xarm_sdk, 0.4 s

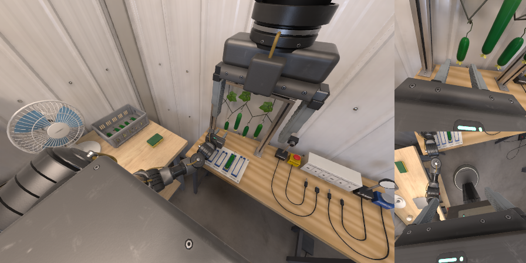R 311 55 622, 0 0 -100, 0 -100 0, 110. L 684 203 153, 98 -4 -17, -4 -100 0, 45. Base. Camera 117 42 782, 58 35 -74, 52 -85 0
right.set_servo_cartesian([311.2, 55.0, 621.6, -180.0, 0.0, 0.0])
right.set_gripper_position(850)
left.set_servo_cartesian([684.5, 203.2, 152.7, 179.6, -80.2, -2.2])
left.set_gripper_position(345)
base.move(0.0, 0.0, 0.0)

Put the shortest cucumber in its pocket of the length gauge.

right.set_servo_cartesian([311.6, 55.2, 621.5, -180.0, 0.0, 0.0])
left.set_servo_cartesian([717.0, 199.7, 166.3, 1.2, -87.9, 176.6])
